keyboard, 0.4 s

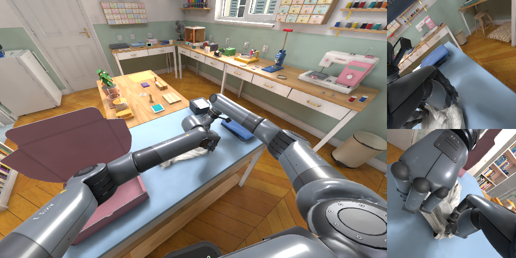R 49 549 528, -3 100 -1, -95 -3 -31, 0, tips 15 37 124, 24 52 125, 6 52 125, -13 47 121. L 95 539 428, 2 100 -1, -84 1 -54, 0, tips 14 -37 123, 24 -48 124, 6 -52 125, -13 -48 121. Base. Head -14 43. Camera 579, 0 68 73, 100 0 0

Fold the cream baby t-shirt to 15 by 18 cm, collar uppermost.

R> a5 r21 i1 l1 L> a5 r16 s1
